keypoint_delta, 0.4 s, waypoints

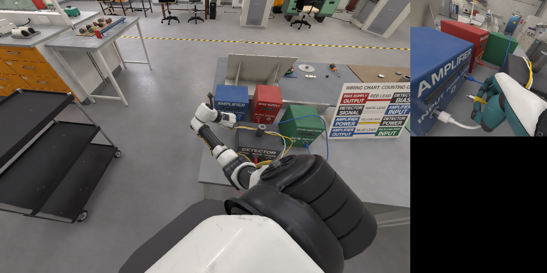R 135 621 580, 16 91 38, 99 -15 -8, 2, tips 18 34 107, 19 56 109, 7 45 63, -10 43 55, -22 42 51. Base. Head -38 52. Camera 1536, 0 79 61, 100 0 0

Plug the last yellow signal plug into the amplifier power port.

R502514500510495505501497503t499508496i501492496m500500500r500500500l501499500 B500500500
